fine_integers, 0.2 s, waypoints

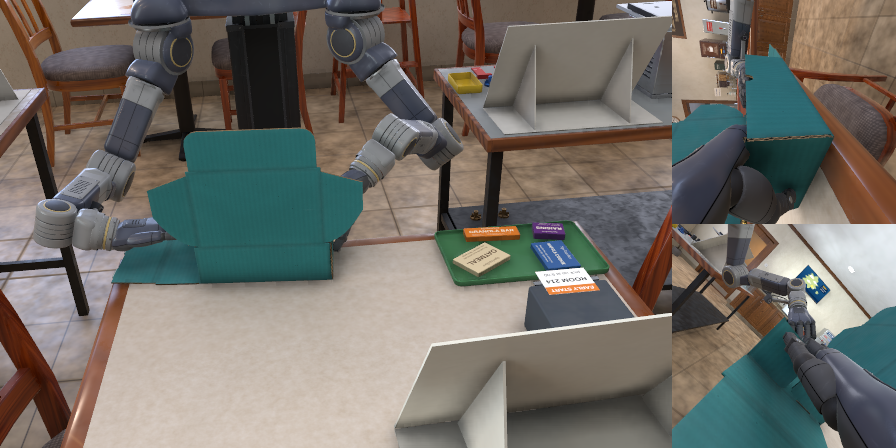R 513 -160 754, 7 57 -82, -10 82 56, 30, tips 55 104 74, 26 145 95, 4 153 102, -18 145 97, -40 122 86. L 545 98 785, 69 -13 -71, 10 99 -9, 10, tips 12 -35 123, 21 -59 124, 4 -61 124, -13 -60 121, -27 -60 109. Base. Camera 1588 30 1428, -86 7 -50, 10 99 -4
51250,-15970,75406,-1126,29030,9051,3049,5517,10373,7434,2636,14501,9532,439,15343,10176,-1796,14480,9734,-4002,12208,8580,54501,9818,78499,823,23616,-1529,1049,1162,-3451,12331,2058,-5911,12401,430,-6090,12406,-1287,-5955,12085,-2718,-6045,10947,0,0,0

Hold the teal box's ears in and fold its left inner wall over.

51246,-15855,74358,-1156,29291,8662,2710,5521,10372,7429,3136,13773,10263,446,15350,10167,-1804,14494,9717,-4013,11825,9064,54608,9519,76464,1025,23386,-1448,0,1540,-3858,12226,2055,-5923,12400,433,-6162,12500,-1237,-5923,12074,-2710,-6039,10949,1,-6,-2
